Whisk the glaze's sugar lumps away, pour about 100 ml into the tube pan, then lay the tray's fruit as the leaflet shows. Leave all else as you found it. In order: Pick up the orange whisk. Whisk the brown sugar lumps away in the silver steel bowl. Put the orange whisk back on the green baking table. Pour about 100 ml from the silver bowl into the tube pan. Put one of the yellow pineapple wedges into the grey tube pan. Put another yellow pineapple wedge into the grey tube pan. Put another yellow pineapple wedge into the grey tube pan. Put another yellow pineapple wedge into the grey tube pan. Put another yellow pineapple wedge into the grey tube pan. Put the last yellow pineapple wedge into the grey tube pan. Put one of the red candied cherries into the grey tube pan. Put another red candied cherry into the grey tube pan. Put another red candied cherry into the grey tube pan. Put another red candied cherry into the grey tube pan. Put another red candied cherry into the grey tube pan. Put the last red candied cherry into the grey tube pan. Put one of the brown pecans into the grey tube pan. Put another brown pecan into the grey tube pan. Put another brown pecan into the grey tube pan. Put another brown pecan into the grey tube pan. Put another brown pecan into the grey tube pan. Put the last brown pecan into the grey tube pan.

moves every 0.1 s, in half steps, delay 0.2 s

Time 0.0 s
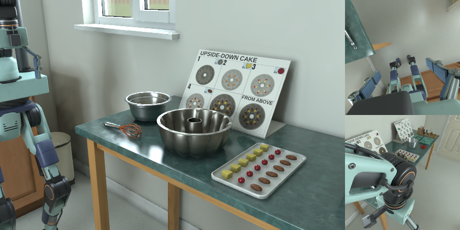C520 R371567517500600500431500428138e326454578

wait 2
B501498503
B503496506
B505493508
B506492510
B508490513
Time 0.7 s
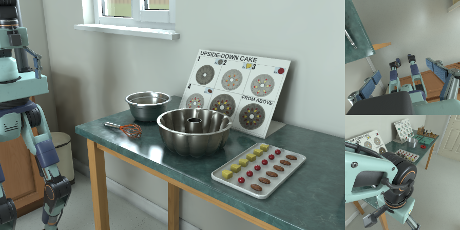C520 R371567516500600500431500427138e326454578

B509488517
B511486519
B512484521
B514482524
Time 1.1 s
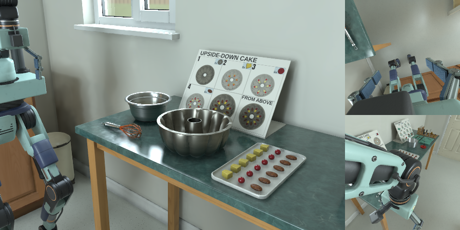C520 R374567513500600500435500424138e325454573

B514481526
B516479528
B517477530
B519475533
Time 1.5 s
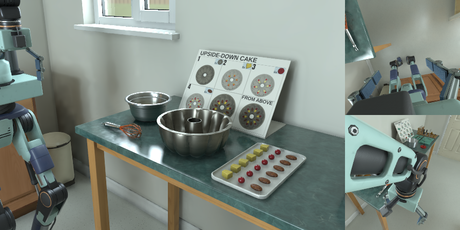C520 R378567507500600500440500420138e325454564

B520474535
B522472537
B523471539
B524470541
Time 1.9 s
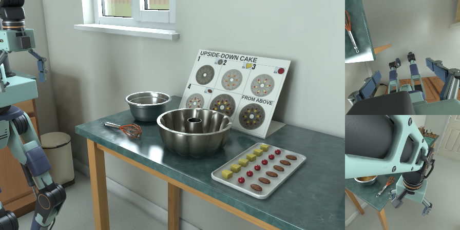C520 R384567500500600500449500414138e326454552

B525469543
B526468544
B526467545
B527466546
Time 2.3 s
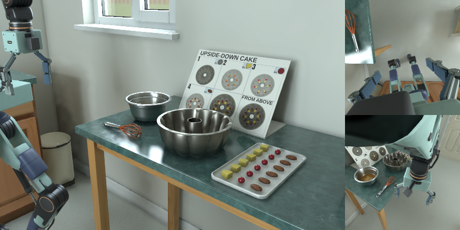C520 R394567492500600500460500408138e329454536

B528465548
B529464549
B530462551
B530461552
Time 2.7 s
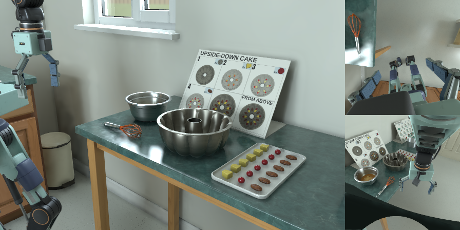C520 R405567485500600500473500404138e335454520

B530462552
B531462553
B532461554
B532461554
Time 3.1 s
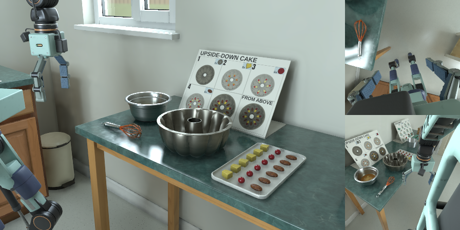C520 R418567479500600500489500401138e344454503

B531461553
B532460554
B532460554
B531461553
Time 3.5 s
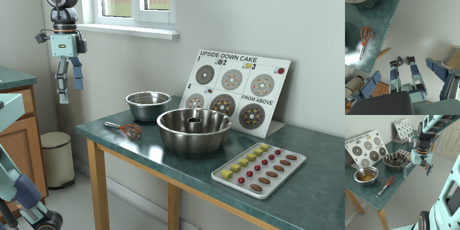C520 R433567475500600500505500400138e356454486

B531461554
B531462553
B531462552
B530462551
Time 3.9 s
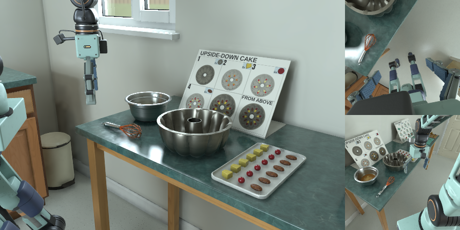C520 R449567473500600500521500402138e370454472

B530462551
B530463551
B529464549
B527465547
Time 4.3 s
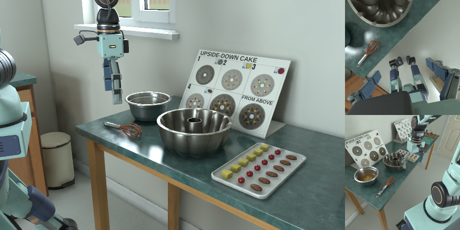C520 R463567474500600500536500407138e386454461

B527466547
B527467545
B526468543
B523469541
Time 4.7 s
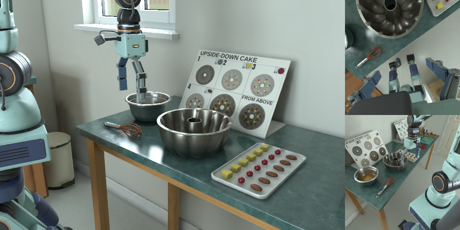C520 R477567477500600500549500413138e402454453

B522470540
B522472538
B522473536
B520475534
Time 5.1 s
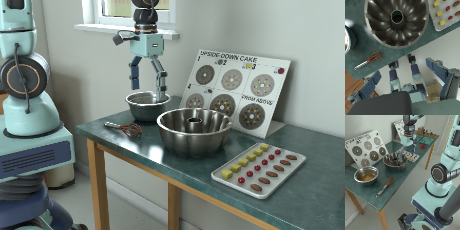C520 R488567481500600500559500419138e417454447

B518477531
B516479529
B515480527
B514481525
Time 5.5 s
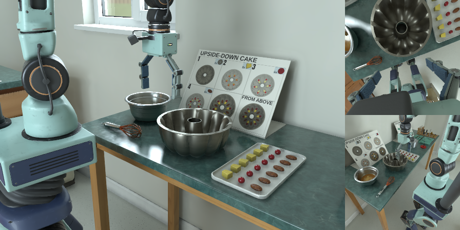C520 R496567485500600500567500426138e430454445

B513483523
B511485520
B509487517
B508490514
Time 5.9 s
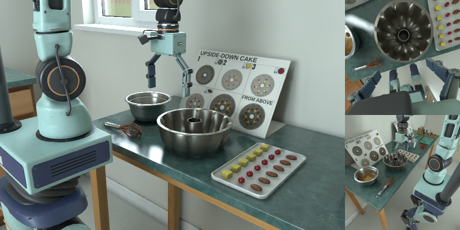C520 R502567489500600500572500431138e440454443

B507492511
B505493509
B503495506
B502497504
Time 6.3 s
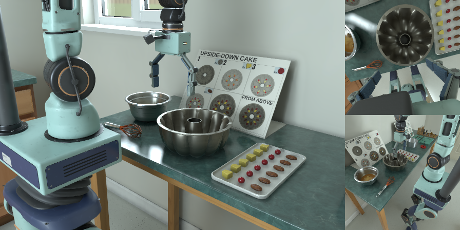C520 R505567491500600500575500434138e445454443

hold
hold
hold
R488502508494492500495
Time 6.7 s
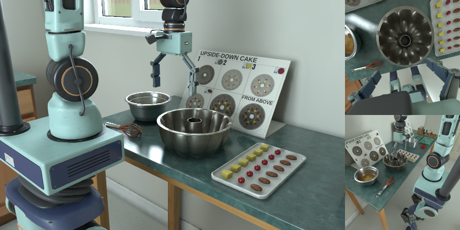C520 R506567491500600500576500435138e447454443

R473502520486482502481
R447504540472468504500
R426508555462454505469
R411510566454442505500
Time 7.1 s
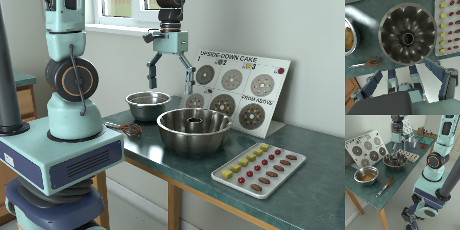C520 R502568494499600493581496442127e448454444

R404510570450438506475
R402514572448436507500
R405520574448436507474
R408534571447434503500
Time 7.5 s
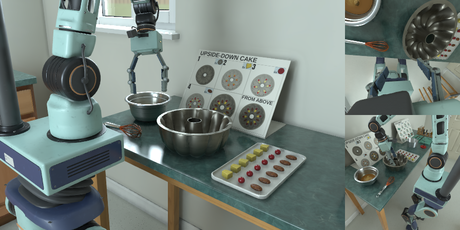C520 R482570508507591459598486485090e459457461

R413552565445432497482
R423572558448434492500
R435588550451436489489
R452596537460442485500
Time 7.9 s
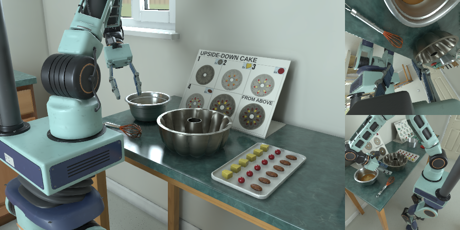C520 R463578523534568436591491540059e462475495

R468594526468452484500
R484574515480466487500e432582545
R494546508490480493500e447540518
R501520502498490499500e470512505
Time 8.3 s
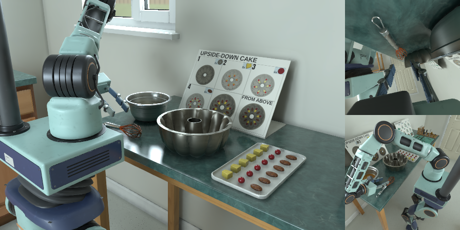C520 R453598530566544439568499573053e446504521

R502506499500496500500
R502500499
hold
hold
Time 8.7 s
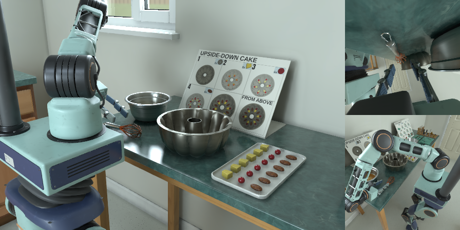C520 R453602530571540442563500578053e438509523

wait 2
R499510498501502502500
R497522497501504502500
R496536495500506500500
R497542497
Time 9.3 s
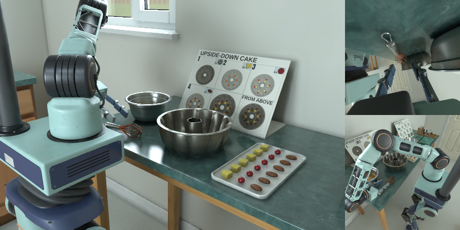C520 R453603530571541442563500577053e439509523

R498540499500502500500
R498528499
R500514500
R500506500501500502500
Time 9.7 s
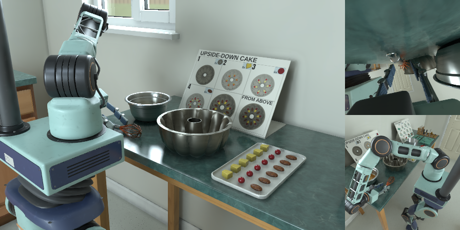C520 R452611530569540440566500575053e438516525

hold
R500500500500500500460
R500498500500500500460
R500500500500500500460
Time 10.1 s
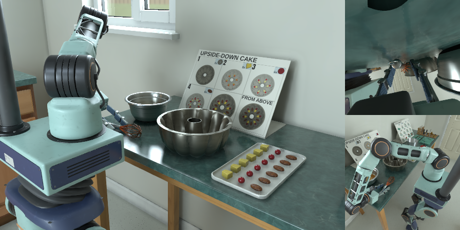C520 R452613530569541440566500575053e438517526

R500500500500500500460
R500500500500500500470
hold
hold
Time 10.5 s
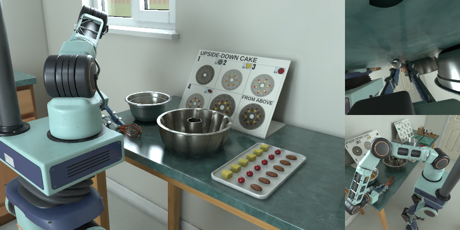C520 R452613530569541440566500575016e438517526

hold
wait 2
R500484500501500502500
R500464500504500505500
R500432500509500510500
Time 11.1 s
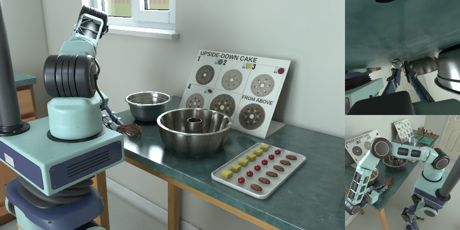C520 R452613530569541440566500575014e438517526

R501404502512500513500
R504386513518502520500
R507384525523502529500e550382423
R513390538530502537500e559386408
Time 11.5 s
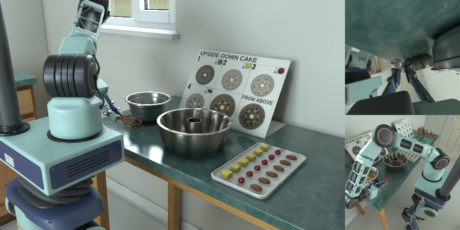C520 R452599530566549443565500576014e441502520

R519400544535500540500e556398398
R527412548540500543500
R534424551541500546500
R539436547541500546500
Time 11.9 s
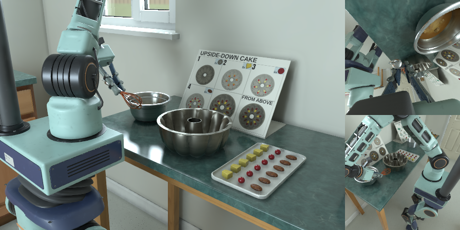C520 R454576537549575456566501575014e453477500

R540444543541500546500
R543452540541500546500
R549458538541500546500
R553470539541500546500
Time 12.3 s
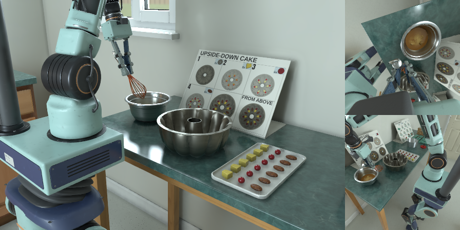C520 R462561548518597483566501575014e462464478

R555484538543500546500
R554508541540500543500
R550524542534500538500
R537530535525500528500
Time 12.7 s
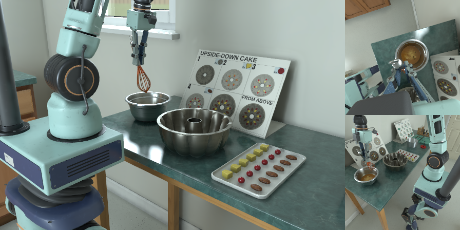C520 R473554556484598513566501575014e469460464

R522526525518500518500
R507516510
R501506502
hold
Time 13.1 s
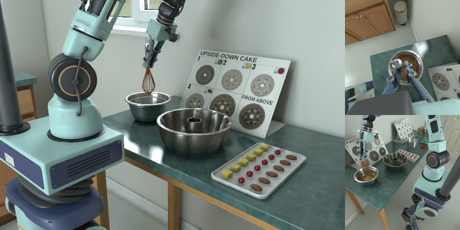C520 R481559564463587532566500575014e483466463

hold
hold
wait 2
R498512499
R498528499
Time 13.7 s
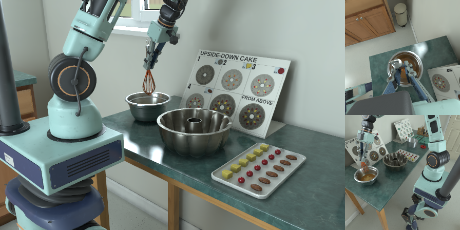C520 R481560564463587532566500575014e483466463

R498550499501500502500
R496568499
R495580497
R498574499
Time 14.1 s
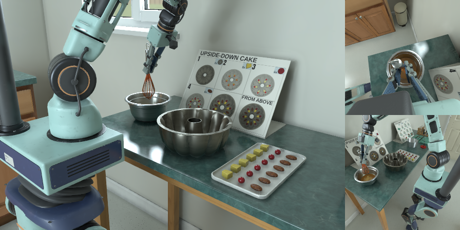C520 R481565564463587532566500575014e485467464

R499554498
R501534502
R499522517
R494516529
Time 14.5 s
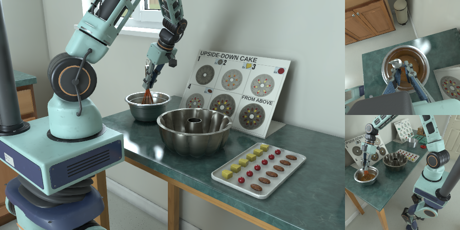C520 R480581564462587533566500575014e492472468

R476508511
R463500482
R480496452
R512498442
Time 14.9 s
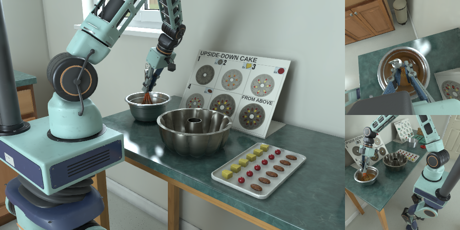C520 R478585567462587532566501575014e492475472

R551500460
R570502490
R560504533
R527502571
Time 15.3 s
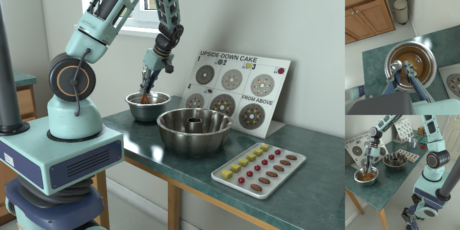C520 R479584558463586534566499575014e492471464

R478502573
R442502550
R424500505
R435498463
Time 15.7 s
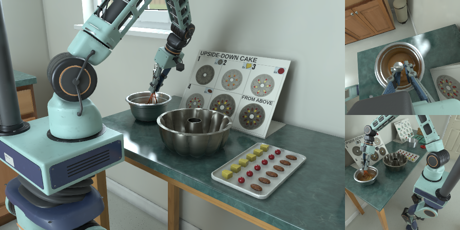C520 R485584568461587531565502576014e496478473

R475498430
R522498425
R560500455
R578500496
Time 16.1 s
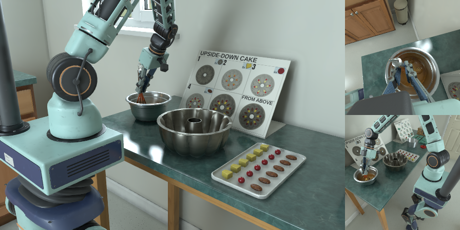C520 R473584562464587533566499575014e490471469

R563502544
R528504573
R475500572
R439498549
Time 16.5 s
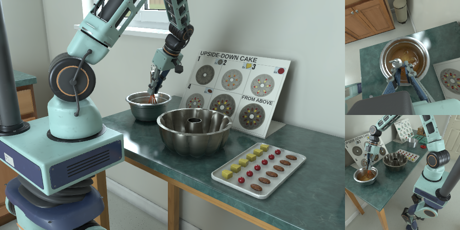C520 R487584560462586533566501575014e496475467

R424498505
R434500459
R477500428
R518500426499498504500
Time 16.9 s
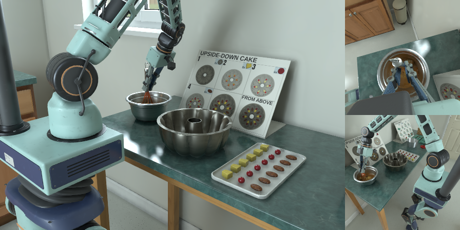C520 R477584570463587532566500575014e492475474

R560502457
R579500498
R560502543
R528502573
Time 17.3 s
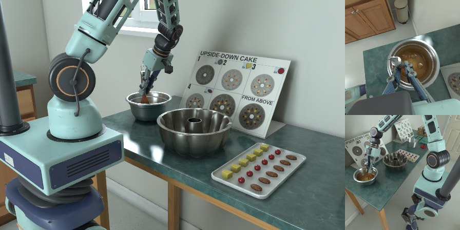C520 R479584557463587533566500575014e492471464

R477500571
R439500547
R423498502
R435498456
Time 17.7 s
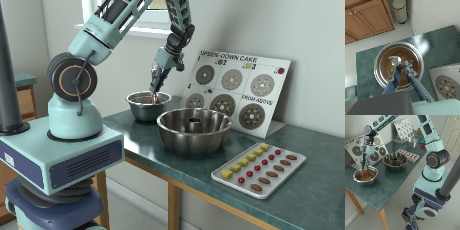C520 R485584569462587532565501576014e496478473

R473500429
R520500425
R562500455
R579500498
